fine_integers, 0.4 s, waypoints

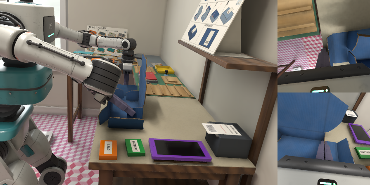R 468 -61 40, 82 -8 -57, -9 -100 0, 2. L 480 269 15, 0 0 -100, -9 -100 0, 0. Base. Camera 322 -928 424, 18 93 -32, 98 -16 9
46835,-6097,3993,27449,-1299,14295,235,47968,26916,1472,-31352,1445,-35,0,0,0,0

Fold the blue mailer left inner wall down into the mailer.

46871,-6026,3607,27566,-1220,14129,487,47671,23442,2138,-31346,1582,-16,0,-5,27,8
